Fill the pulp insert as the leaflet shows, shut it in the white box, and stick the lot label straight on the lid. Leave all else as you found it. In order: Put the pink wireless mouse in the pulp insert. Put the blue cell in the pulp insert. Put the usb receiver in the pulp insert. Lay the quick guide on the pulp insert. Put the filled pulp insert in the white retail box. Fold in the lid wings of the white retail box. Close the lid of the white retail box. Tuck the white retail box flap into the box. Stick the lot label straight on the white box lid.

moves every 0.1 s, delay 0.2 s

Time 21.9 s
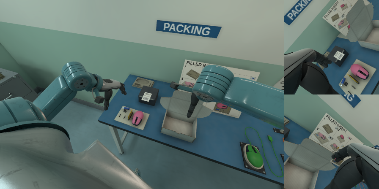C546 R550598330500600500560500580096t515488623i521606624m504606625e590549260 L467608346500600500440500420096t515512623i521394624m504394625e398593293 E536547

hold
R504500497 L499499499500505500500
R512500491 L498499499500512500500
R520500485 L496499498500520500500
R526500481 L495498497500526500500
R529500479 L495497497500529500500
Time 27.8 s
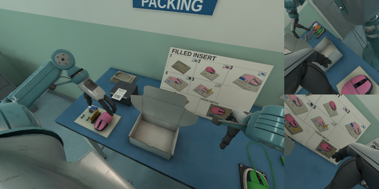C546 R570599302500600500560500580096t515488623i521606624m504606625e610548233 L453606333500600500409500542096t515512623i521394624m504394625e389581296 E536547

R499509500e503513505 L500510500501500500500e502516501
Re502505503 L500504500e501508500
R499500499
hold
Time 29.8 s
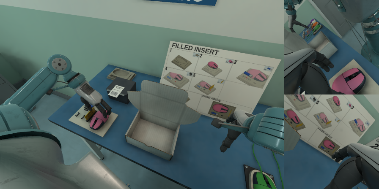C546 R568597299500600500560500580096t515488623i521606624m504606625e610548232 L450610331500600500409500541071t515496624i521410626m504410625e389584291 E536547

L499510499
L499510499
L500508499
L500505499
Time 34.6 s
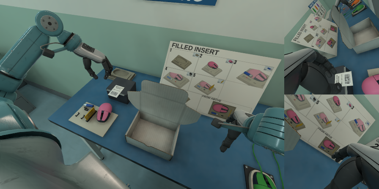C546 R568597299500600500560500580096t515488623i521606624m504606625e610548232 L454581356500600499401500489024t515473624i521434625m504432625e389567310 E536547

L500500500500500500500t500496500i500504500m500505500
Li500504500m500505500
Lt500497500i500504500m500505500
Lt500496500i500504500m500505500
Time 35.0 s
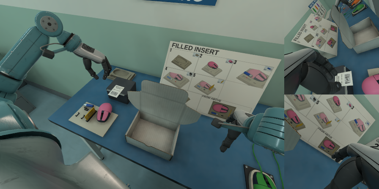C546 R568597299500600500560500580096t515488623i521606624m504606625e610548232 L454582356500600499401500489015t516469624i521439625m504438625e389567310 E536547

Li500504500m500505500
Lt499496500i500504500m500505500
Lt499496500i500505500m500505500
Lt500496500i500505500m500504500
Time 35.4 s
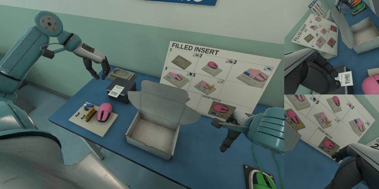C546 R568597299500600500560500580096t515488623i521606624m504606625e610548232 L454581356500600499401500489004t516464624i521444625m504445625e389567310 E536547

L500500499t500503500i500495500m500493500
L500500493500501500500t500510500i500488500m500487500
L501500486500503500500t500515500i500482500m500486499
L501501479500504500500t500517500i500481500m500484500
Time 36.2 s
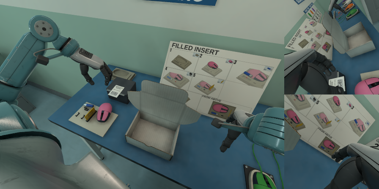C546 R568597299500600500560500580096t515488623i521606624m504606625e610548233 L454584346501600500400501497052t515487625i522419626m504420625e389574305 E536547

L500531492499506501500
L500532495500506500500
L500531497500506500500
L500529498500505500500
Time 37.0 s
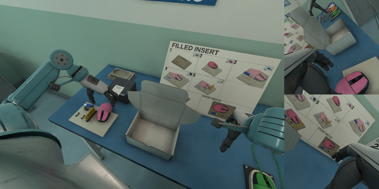C546 R568597299500600500560500580096t515488623i521606624m504606625e610548232 L454607341500600499401500512077t515499624i522407626m504408625e390583296 E536547

hold
hold
L500501500
L500509501500499500500
L501517502500498500500
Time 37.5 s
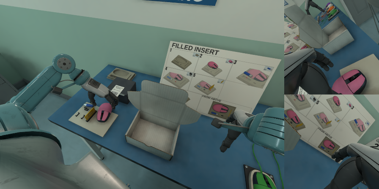C546 R568597299500600500560500580096t515488623i521606624m504606625e610548232 L454610340500600500401500514077t515499624i522407626m504408625e390585294 E536547

L501519501
L501517500
L502514500
L502511500
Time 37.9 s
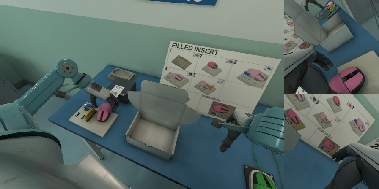C546 R568597299500600500560500580096t515488623i521606624m504606625e610548232 L454616341500600500401500512077t515499624i522407626m504408625e391586293 E536547

hold
hold
hold
Lt500495500i500504500m500505500
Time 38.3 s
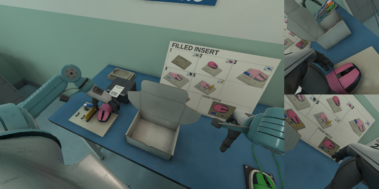C546 R568597299500600500560500580096t515488623i521606624m504606625e610548232 L455620341500600500401500512077t515499624i522407626m504408625e392588291 E536547

hold
Lt500495500i500504500m500505500
Lt500495500i500504500m500505500
L500501500t500495500i500505500m500505500
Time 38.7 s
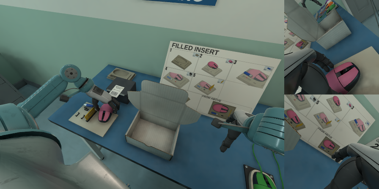C546 R568597299500600500560500580096t515488623i521606624m504606625e610548232 L455620341500600500401500512069t515495624i522411626m504412625e392588291 E536547

Lt500496500i500505500m500505500
L500500500t500496500i500505500m500505500
Lt500501500i500505500m500501500
Li500505500m500499500
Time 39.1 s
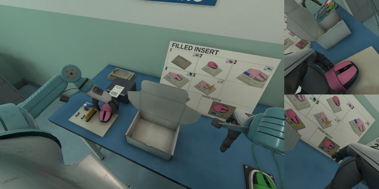C546 R568597299500600500560500580096t515488623i521606624m504606625e610548232 L455620341500600500401500512059t515491624i521416626m504417625e392588291 E536547

Lt500496500i500501500m500501500
Lt501488499i499504499m500504499
Lt501482499i499507499m500506499
Lt501483499i499509499
Lt500483498i500511499m500507499
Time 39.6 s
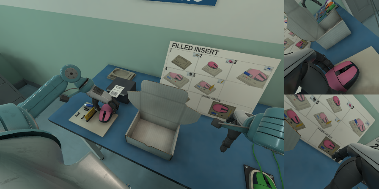C546 R568597299500600500560500580096t515488623i521606624m504606625e610548232 L455620341500600500401500512057t515490624i521419625m504418625e392588291 E536547

hold
hold
L500494500
L500488500
L500480499
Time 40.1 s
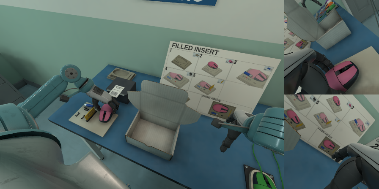C546 R568597299500600500560500580096t515488623i521606624m504606625e610548232 L455620341500600500401500512056t515489624i521419625m504418625e392588291 E536547

L500474496500499500500
L499474480500495500500
L497477464500490500500
L492479459499485500500
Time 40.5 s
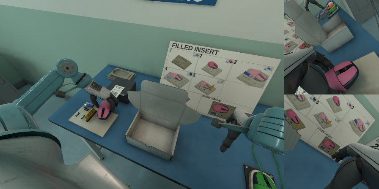C546 R568597299500600500560500580096t515488623i521606624m504606625e610548232 L455612340500600500401500511056t515489624i521419625m504418625e391586293 E536547

L488481467499481500500
L483487500499481500500
L479492534499482500500
L478496552500484500500
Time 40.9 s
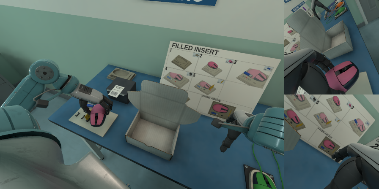C546 R568597299500600500560500580096t515488623i521606624m504606625e610548233 L451602325500600500401500487055t515489624i521419625m504418625e389589277 E536547

L479497554500486500500
L480498554500487500500
L480498555500487500500
L480498555501487501500
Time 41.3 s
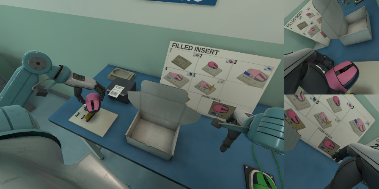C546 R568597299500600500560500580096t515488623i521606624m504606625e610548232 L443600343500600499406500467055t515489624i521419625m504418625e388586285 E536547

L480498554501487501500
L481498555501487500500
L484499556501487500500
L492503556501486501500
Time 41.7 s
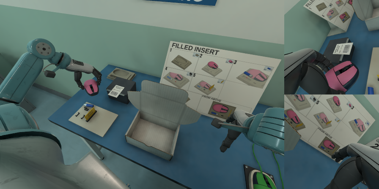C546 R568597299500600500560500580096t515488623i521606624m504606625e610548232 L435600366500600499414500450055t515489624i521419625m504418625e388580297 E536547

L501506555501485501500
L514510550501485501500
L524514544502486500500
L530517539502486500500e525500527
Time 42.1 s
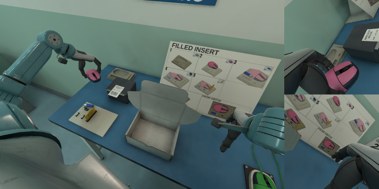C546 R568597299500600500560500580096t515488623i521606624m504606625e610548232 L431601390501600498426499433055t515489624i521419625m504418625e391570311 E536547

L535518536501487500500
L541519535501487500500
L542519535502487500500
L538516530502489501500
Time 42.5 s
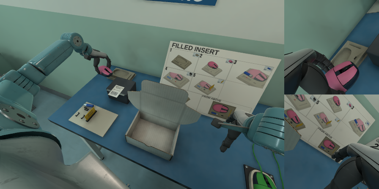C546 R568597299500600500560500580096t515488623i521606624m504606625e610548233 L443607407501600498441499419055t515489624i521419625m504418625e402568323 E536547

L530512523501492501500
L519508514501495501500
L508504506
L502501502501500500500
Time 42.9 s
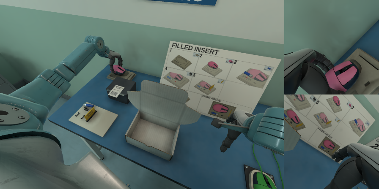C546 R568597299500600500560500580096t515488623i521606624m504606625e610548232 L460614420501600499456499410055t515489624i521419625m504418625e423573333 E536547

hold
hold
L500502500
L500506500
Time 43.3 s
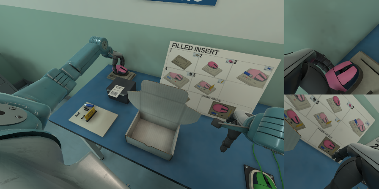C546 R568597299500600500560500580096t515488623i521606624m504606625e610548232 L461615421500600500456500410055t515489624i521419625m504418625e423573333 E536547

L501509500500499499500
L501509500t502483498
L500508500
L500507500
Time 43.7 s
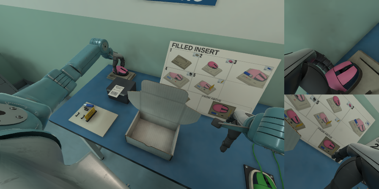C546 R568597299500600500560500580096t515488623i521606624m504606625e610548232 L461617421501600500457500410055t515489624i521419625m504418625e424574333 E536547

L500505500
hold
hold
L500501500t500489499i500507499m500504499
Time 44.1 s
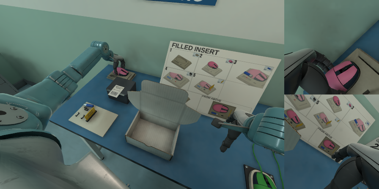C546 R568597299500600500560500580096t515488623i521606624m504606625e610548233 L461620421501600500457500410055t516489624i521419625m504419625e424575333 E536547

Lt500497500i500502500m500501500
Lt500501500i500499500m500499500
Lt500501500i500498500m500498500
Lt500501500i500498500m500497500
Lt500502500i500497500m500497500
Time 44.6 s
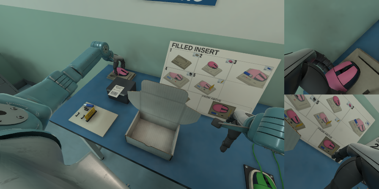C546 R568597299500600500560500580096t515488623i521606624m504606625e610548233 L461620421501600500457500410058t516491624i521418625m504418625e424575333 E536547

Lt500506500i500494500m500493500
Lt500506500m500492500
Lt500505500
Lm500499500
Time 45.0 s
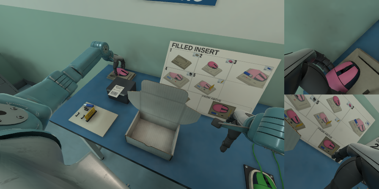C546 R568597299500600500560500580096t515488623i521606624m504606625e610548232 L461620421501600500457500410064t516493624i521414625m504415625e424575333 E536547

Lt499500500
Lt500499500
L500499500t500498500
L500494500
L500489500
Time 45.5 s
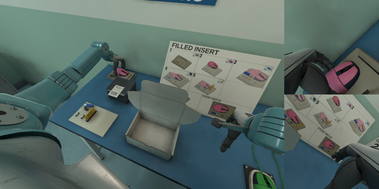C546 R568597299500600500560500580096t515488623i521606624m504606625e610548232 L461620421501600500457500410071t515497624i522411625m504410625e424575333 E536547

L500484500
L500484500
L500487500
L499492500
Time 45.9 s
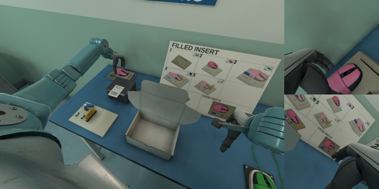C546 R568597299500600500560500580096t515488623i521606624m504606625e610548232 L461615421501600500457500410070t515496624i522411625m504410625e423574333 E536547

hold
L500499500
hold
hold
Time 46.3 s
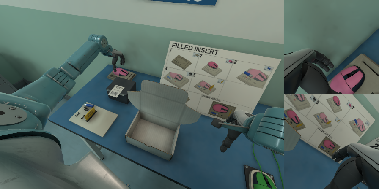C546 R568597299500600500560500580096t515488623i521606624m504606625e610548232 L461612421501600500457500410070t515496624i522411625m504410625e423573333 E536547

Li500499500
Lt500502500i499496500m500509498
Lt500508500i497490500m501526489
Lt500513500i495488500m502542466
Lt500513499i495489499m502535459
Lt500508498i497494498m502517468
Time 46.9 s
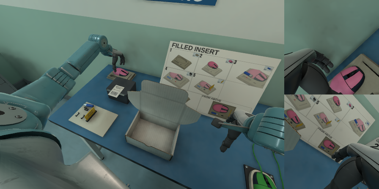C546 R568597299500600500560500580096t515488623i521606624m504606625e610548232 L461612421501600500457500410070t515501624i520403625m504430618e423573333 E536547

Lm501505486
Lm500502493
Lt500501500m500500495
Lm500499496
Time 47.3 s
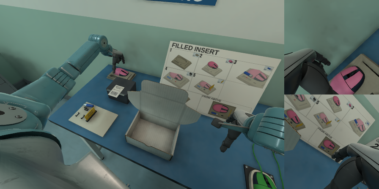C546 R568597299500600500560500580096t515488623i521606624m504606625e610548232 L461612421501600500457500410070t515511623i516396624m506456580e423573333 E536547

hold
Lm500500499
L499496498500502500500t500496501i500510502
L495485490500508500500t500491501i500516502
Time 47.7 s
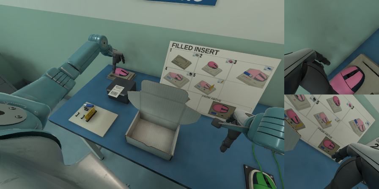C546 R568597299500600500560500580096t515488623i521606624m504606625e610548232 L461612421501600500457500410072t515512623i516395624m506456575e423573333 E536547

L491475480500515500500t500489501i500517501
L485470468500521500500t500487500i500512500
L481471459500524500500t500488500i500505500
L479480453500525500500t500497500i500503500
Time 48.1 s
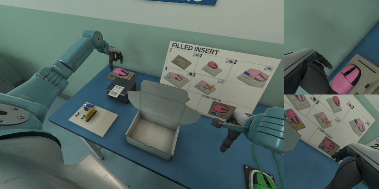C546 R568597299500600500560500580096t515488623i521606624m504606625e610548232 L458605415501600500444501417053t516502624i516412625m506456574e418571332 E536547

L479489450499525500500t500488500i500514499m500500498
L479495450499524500500t499496500i499501500m499500500e469500472
L479498450499523500500t500489500i500507500m500500499e480514472
L477501449499524500500t500501500i500493500m500500501e485520471
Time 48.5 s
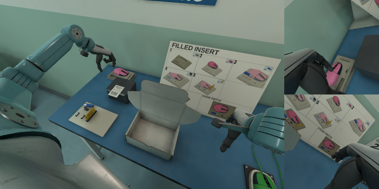C546 R568597299500600500560500580096t515488623i521606624m504606625e610548232 L449597395500600501418500442036t515490625i516423625m506456573e399565322 E536547

L476501447499525500500i500495500e487519471
L476507446499525500500e488517471
L477514448499526501500
L479525454499527501500
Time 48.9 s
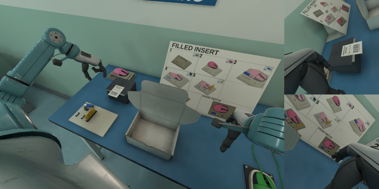C546 R568597299500600500560500580096t515488623i521606624m504606625e610548232 L439598373501600501403501474037t515489625i515417625m506456574e391573310 E536547

L482535462499526501500
L487536471498522500500
L492530480498516500500
L496518489499509501500
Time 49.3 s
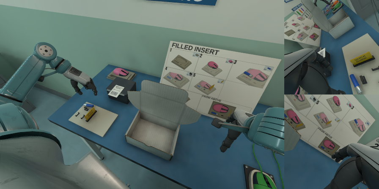C546 R568597299500600500560500580096t515488623i521606624m504606625e610548232 L431611354501600501401500515038t515490624i515416625m506456574e389581296 E536547

hold
hold
L499500500500500500500
hold
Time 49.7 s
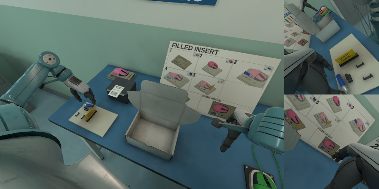C546 R568597299500600500560500580096t515488623i521606624m504606625e610548232 L429615351500600500403500523038t515490624i515416625m506456574e389582294 E536547

L500500500
hold
L500506500
L500513500
L500515500
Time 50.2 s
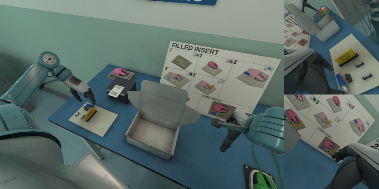C546 R568597299500600500560500580096t515488623i521606624m504606625e610548232 L429616351500600500403500523038t515490624i515416625m506456574e389582294 E536547

L500513500
L500509500
hold
hold
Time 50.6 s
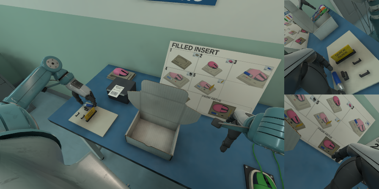C546 R568597299500600500560500580096t515488623i521606624m504606625e610548232 L429621351500600500403500523038t515490624i515416625m506456574e389584293 E536547

hold
Lt500495500i500505500
hold
Lt500495500i500505500
Lt500496500i500505500
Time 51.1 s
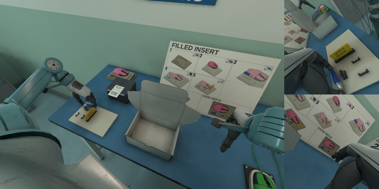C546 R568597299500600500560500580096t515488623i521606624m504606625e610548232 L429622351500600500403500523035t515488624i515419625m506456574e389584293 E536547

Li500505500
Lt500499500i500502500
Lt500495499i500505499m500500498
Lt501493499i501507499m500500497
Lm500500497
Lt501491499i501508499m500500497
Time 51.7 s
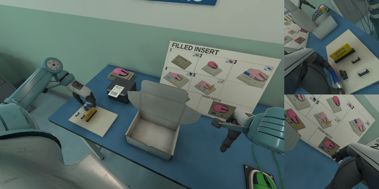C546 R568597299500600500560500580096t515488623i521606624m504606625e610548232 L429622351500600500403500523030t515485624i515423625m506456572e389584293 E536547

Lm500500497
Lm500500497
Lt500492499m500500497
L500494500
L500483500500499500500m500500497
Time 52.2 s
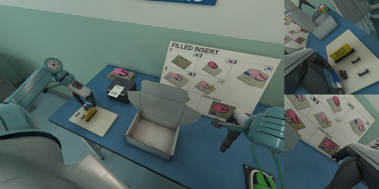C546 R568597299500600500560500580096t515488623i521606624m504606625e610548232 L429622351500600500403500523029t515484624i515423625m506456568e389584293 E536547

L501473503500494500500
L503468507500485500500m500500497
L504468511500477500500
L505472514500472500500
